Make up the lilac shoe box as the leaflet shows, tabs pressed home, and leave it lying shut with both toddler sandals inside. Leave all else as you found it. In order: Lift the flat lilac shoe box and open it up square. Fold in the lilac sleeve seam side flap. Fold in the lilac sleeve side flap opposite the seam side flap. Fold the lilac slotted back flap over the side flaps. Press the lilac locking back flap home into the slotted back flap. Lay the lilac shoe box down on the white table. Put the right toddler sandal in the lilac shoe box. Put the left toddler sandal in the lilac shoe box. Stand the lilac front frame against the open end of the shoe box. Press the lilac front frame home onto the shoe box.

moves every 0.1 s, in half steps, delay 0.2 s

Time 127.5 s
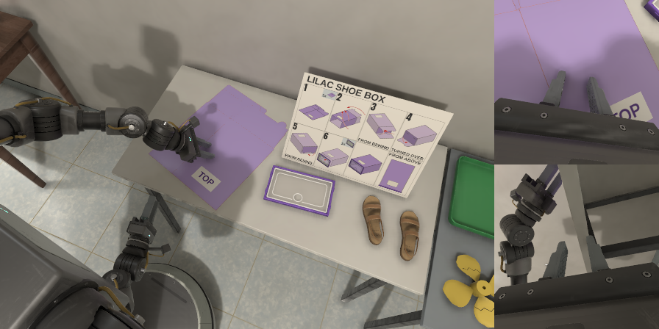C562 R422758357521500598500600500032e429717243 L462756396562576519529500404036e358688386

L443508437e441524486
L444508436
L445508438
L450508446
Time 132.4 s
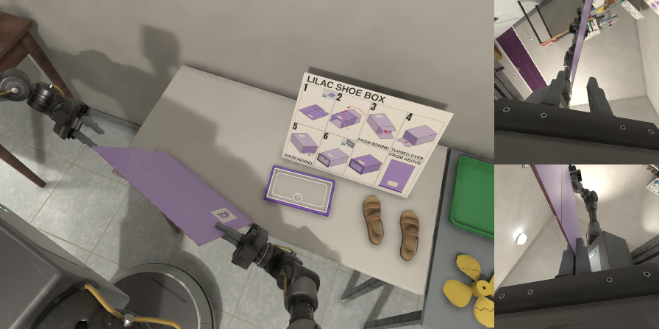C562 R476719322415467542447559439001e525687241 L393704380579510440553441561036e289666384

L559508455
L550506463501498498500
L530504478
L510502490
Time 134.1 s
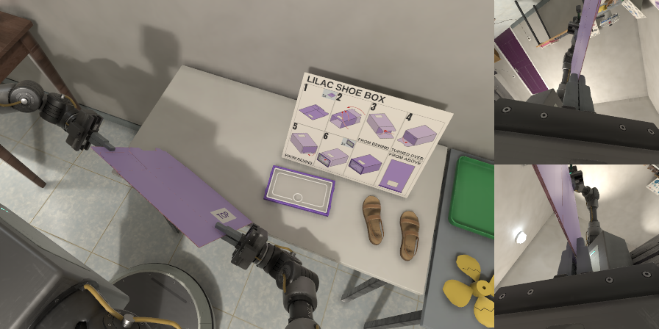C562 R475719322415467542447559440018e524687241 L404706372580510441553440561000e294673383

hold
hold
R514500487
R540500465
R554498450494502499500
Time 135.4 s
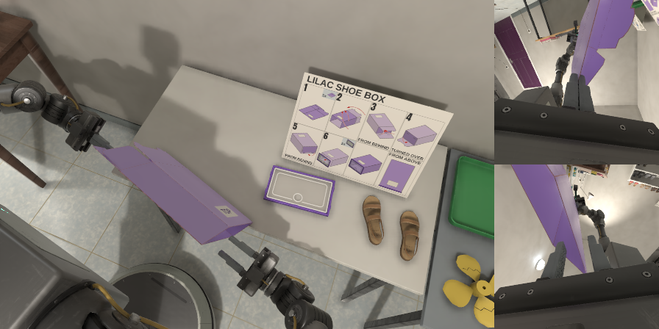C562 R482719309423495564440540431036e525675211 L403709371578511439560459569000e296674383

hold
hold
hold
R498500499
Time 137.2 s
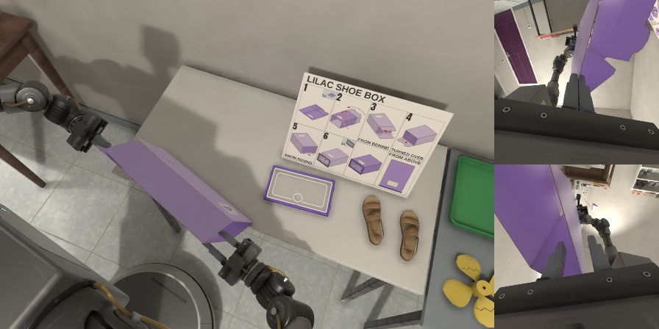C562 R472719317424499566439538430036e523680215 L404710372578511438561462570000e296675383

hold
hold
hold
hold
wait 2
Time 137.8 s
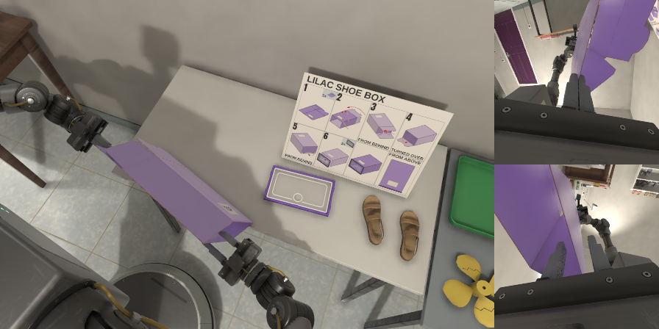C562 R472719316424499566439538430036e523680215 L404710372578511438561462570000e296675383

hold
hold
hold
hold
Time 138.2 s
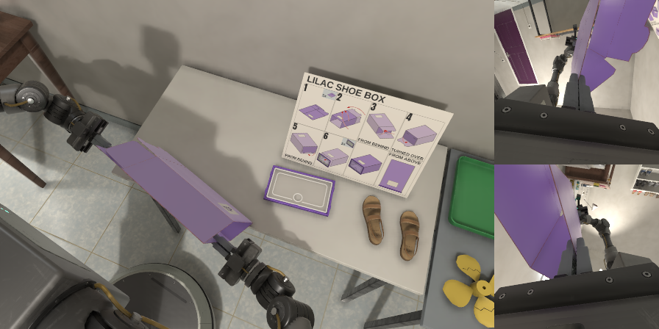C562 R472719316424499566439538430000e523680215 L404710372578511438561462570000e296675383

hold
hold
hold
R502500501
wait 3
L495502493497490496500
L491506488496482495500
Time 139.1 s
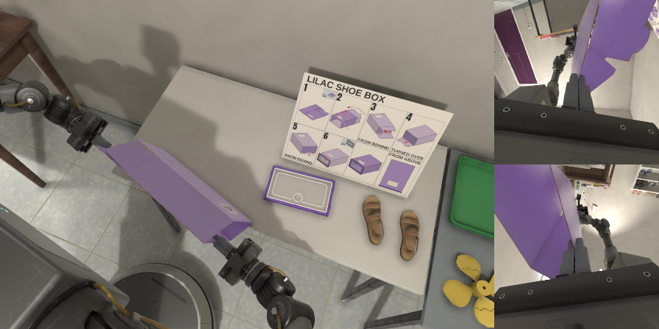C562 R472719317424499565439538430000e523680215 L404710372578511439561462570000e296675383

L488508484494478494500
L491504488496482495536
L494504494497488496500
hold
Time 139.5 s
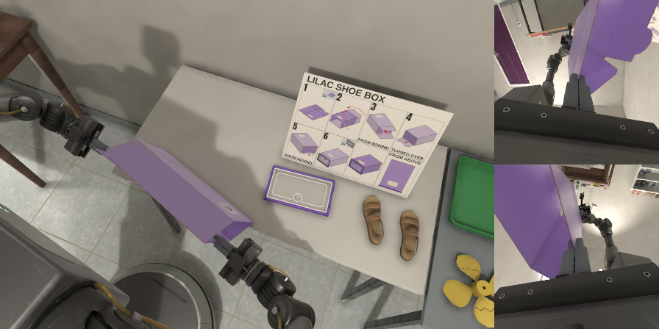C562 R472719316424499565439538430000e523680215 L402711370585507447551463577000e289677376

hold
hold
hold
L498498504
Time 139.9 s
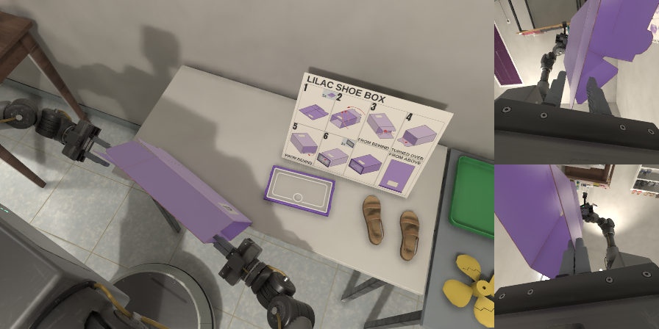C562 R472719317424499565439538430000e523680215 L402711369586506450548463579036e288677375

L489494528503500499500
R502500501499500502500 L482490558508502498500
R512498507491500513500 L490484586517504493500
R522496514479500527500 L511480597529506488540
R534496521470498538500 L552474592540508485540
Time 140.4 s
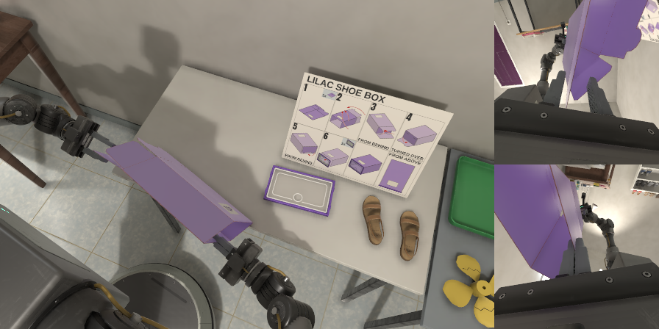C562 R473719317424499565439537430000e523680215 L399710376586506450548459578036e290674379

R539500521467498544500 L587470574548512483540
R542502523466496545500 L609468564553512481540
R540508522466496545500 L611468560556512480540
R539510524466494545500 L606470557553510481531
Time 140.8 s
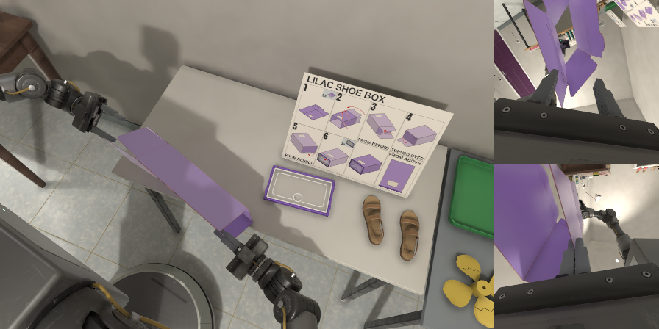C562 R479718320425493565434507425000e522684219 L410705393584511447547436560072e306671391

R535514524467494544500 L593472551548510483500
R530514521470494538500 L575480543537508486500
R523514517477496531500 L554484531527506492500
R513510509486498517500 L528492515514502496500
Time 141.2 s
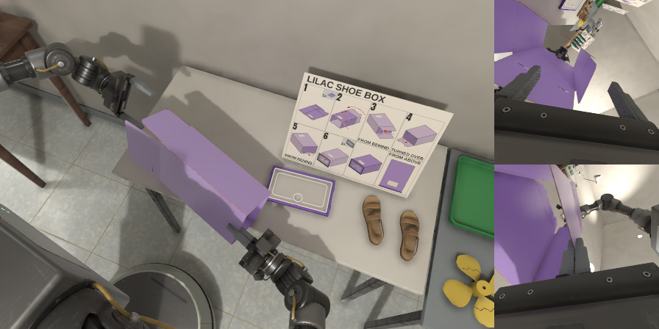C562 R487721325425485565442467425000e521688226 L431699404582520446540413528110e325665401

hold
hold
hold
hold
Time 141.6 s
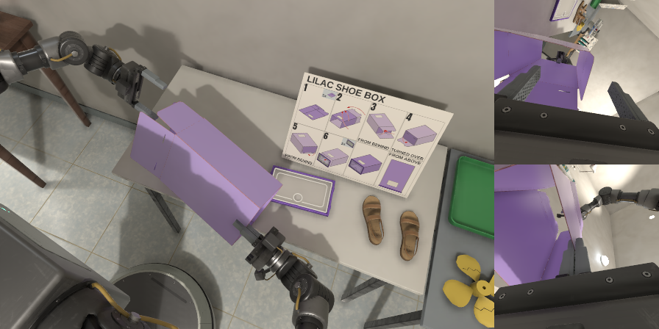C562 R489722327426484565446458427000e521689229 L435698406581522446539410522110e329663402

R498500499 L519512481
R496500498502500501500 L537524461
L549532447
L544534449
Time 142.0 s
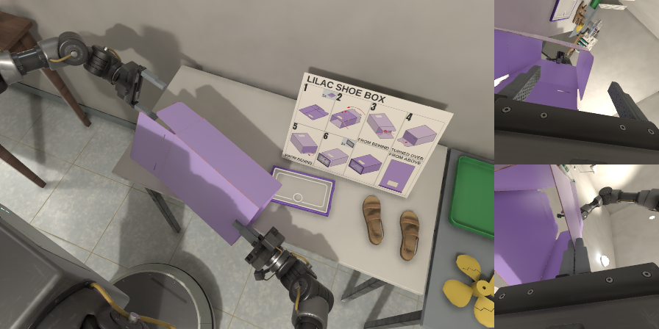C562 R489722326426484565445458427000e521689228 L437699404581522446539411523110e331666401

R500500500 L527552451
L509566455
L508570452
L521560448
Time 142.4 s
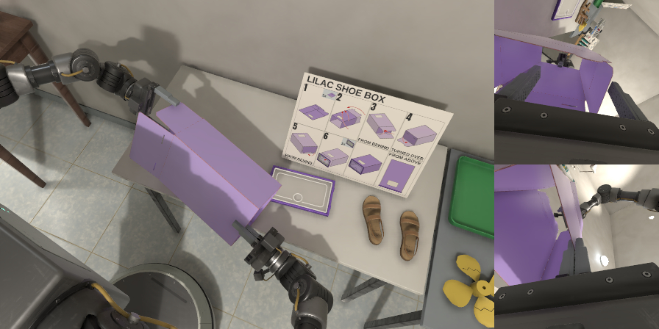C562 R488722326426483565446458427000e521689228 L444708394581522446539411523110e334673398

L533548447
L525536461
L488520496
L447504535
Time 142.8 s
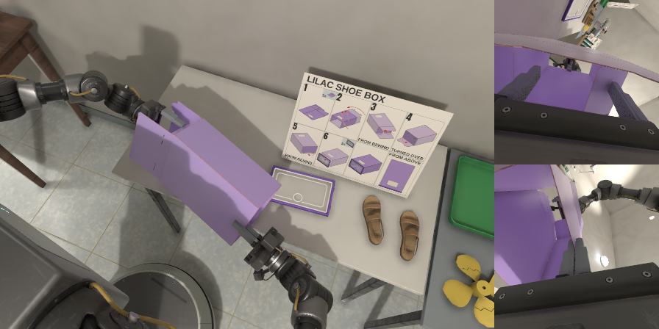C562 R488722326426483565445458427000e521689228 L448719385581521446538411523110e337680394

L416496566
L406500569
L416524550
L435550519
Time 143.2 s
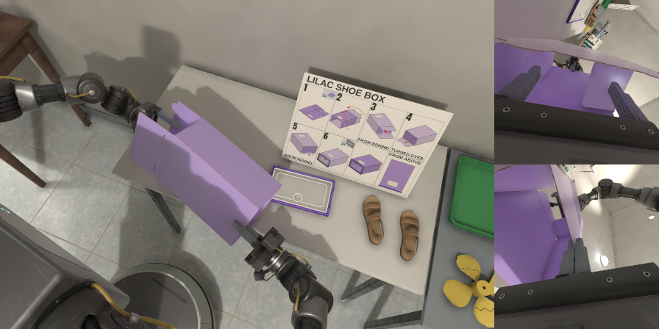C562 R488722326426483565445459427000e521689229 L438720392582522446539411523110e329676396

L473560483
L512544465
L544504465
L561466476
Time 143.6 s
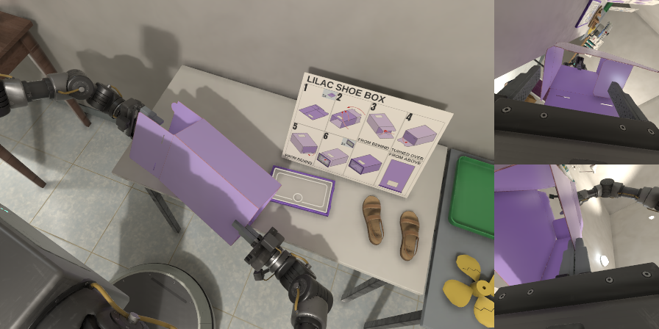C562 R488722326426483565445459427000e521689229 L428729394582521446538411523110e328678394

L573446478
L581448469
L576458464
L566470466
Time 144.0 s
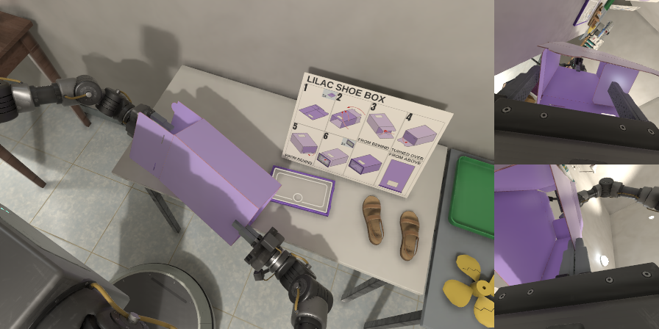C562 R488722326426483565445459427000e521689229 L442722388581522446539411523110e333679394

L538484480
L515494492
hold
hold
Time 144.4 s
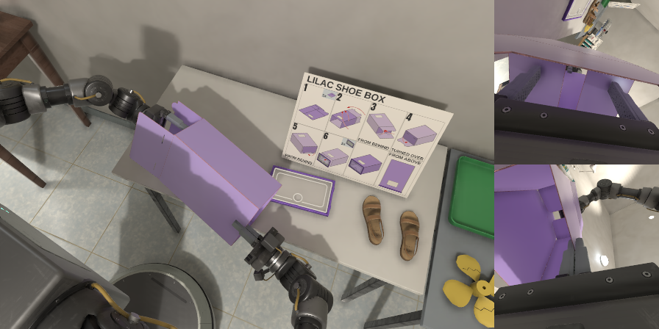C562 R489722326426483565446459427000e521690229 L451718383581522446539411523110e339680394

hold
L469492511
L437482523e442476510
L403472536
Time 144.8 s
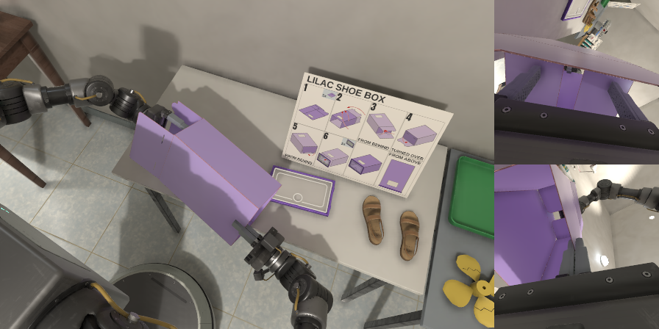C562 R488722326426483565445458427000e521689229 L451718384581522446539411523110e337680394

L389468540
L382466538
L388462526
L400456491
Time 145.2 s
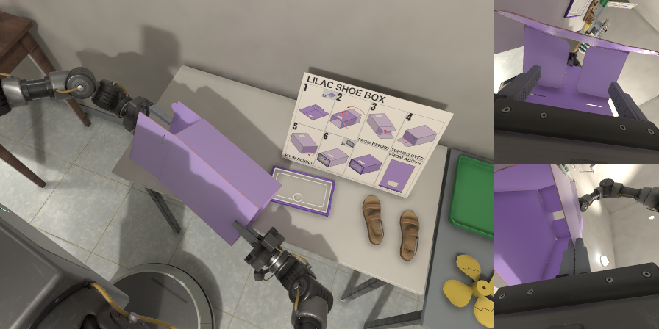C562 R488722326426483565445459427000e521689229 L432713390582522447539411523110e320673396

L417454455
L448462433
L477474433
L520496451
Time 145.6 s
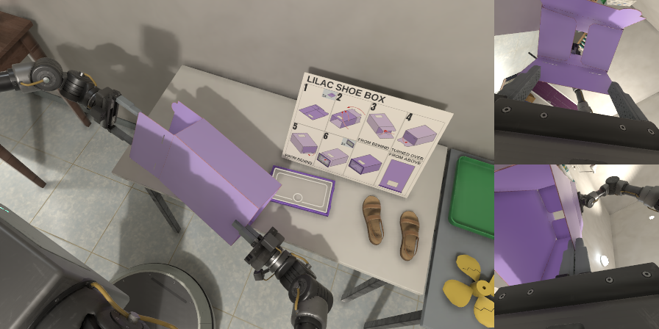C562 R488722326426483565445459427000e521689229 L413704386582522447539411523110e302667391

L550516475
L569534515
L575544547
L580546555
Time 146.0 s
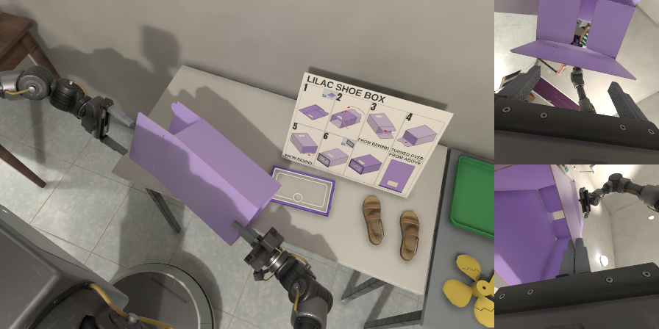C562 R488722326426483565445459427000e521689229 L420706380581521446539411523110e306671391

L586548538
L591542513502500501500
L590538497
L584532488
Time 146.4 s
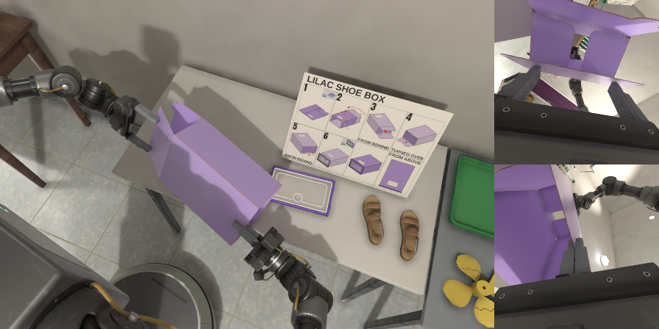C562 R488722326426483565445458427000e521689229 L434714388581521446538411523110e326676395

L575530488
L553520486
L535512482
L521506482
